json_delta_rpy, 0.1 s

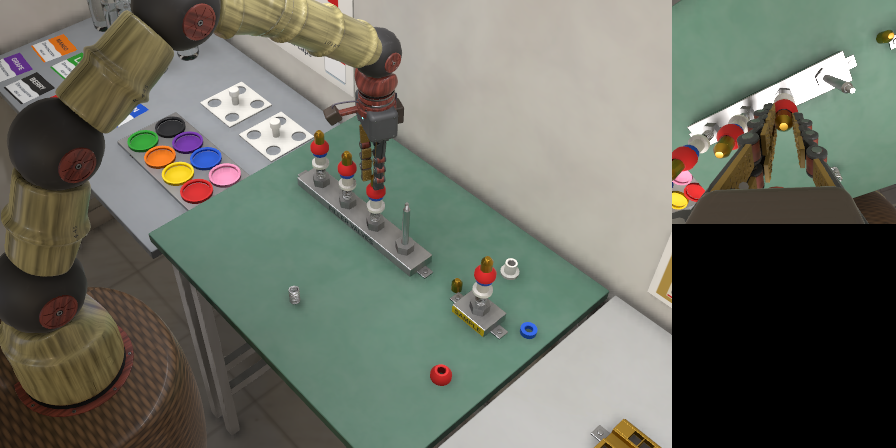R 672 5 161, 0 0 -100, -40 -92 0, 19. Base. Camera -88 -809 1203, 43 53 -73, 76 -65 -3

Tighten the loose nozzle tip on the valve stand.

{"arm": {"grip": 0.00}}
